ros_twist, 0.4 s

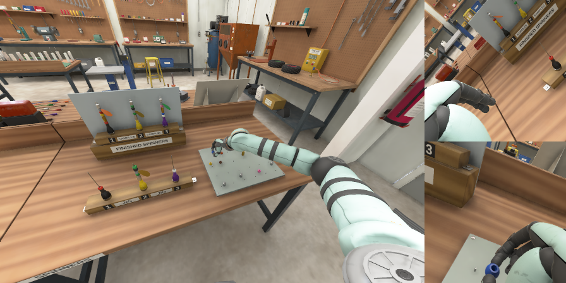R 628 -233 51, 7 42 -91, 99 -16 0, 5, tips 15 26 90, 16 50 92, 6 36 58. L 307 401 318, 0 0 -100, -100 0 0, 81, tips 13 10 103, 18 -89 104, 3 -90 105. Base. Head -20 32. Camera 153 -31 549, 72 -29 -63, -34 -94 5

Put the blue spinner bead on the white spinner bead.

right_twist: {linear: {x: -0.056, y: 0.139, z: 0.151}, angular: {x: 0.01, y: 0.00, z: 0.21}}
right_gripper: {position: 0.001}
right_thumb: {thumb_x: 0.000, thumb_y: 0.000, thumb_z: 0.000}
right_index: {index_x: 0.000, index_y: 0.000, index_z: 0.000}
right_middle: {middle_x: 0.000, middle_y: 0.000, middle_z: 0.000}
left_twist: {linear: {x: 0.000, y: 0.000, z: 0.000}, angular: {x: 0.00, y: 0.00, z: 0.00}}
left_gripper: {position: 0.081}
left_thumb: {thumb_x: 0.000, thumb_y: 0.000, thumb_z: 0.000}
left_index: {index_x: 0.000, index_y: 0.000, index_z: 0.000}
left_middle: {middle_x: 0.000, middle_y: 0.000, middle_z: 0.000}
cmd_vel: {linear: {x: 0.000, y: 0.000}, angular: {z: 0.000}}
head: {pan: 0.00, tilt: 0.00}
